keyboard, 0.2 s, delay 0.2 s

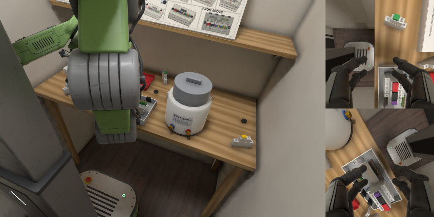R -103 530 609, 10 99 0, -76 8 -65, 58, tips 19 -37 147, 18 37 146, -18 38 147, -18 -37 146. L -320 525 694, -14 99 7, 36 -2 93, 58, tips 18 37 146, 18 -36 147, -18 -38 147, -18 38 147. Base. Camera 1442, 6 68 73, 100 -8 0

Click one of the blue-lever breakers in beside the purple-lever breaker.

R> a17 f2 w46 k1 q8 l3 x1 L> a19 r1 s2 k1 l2
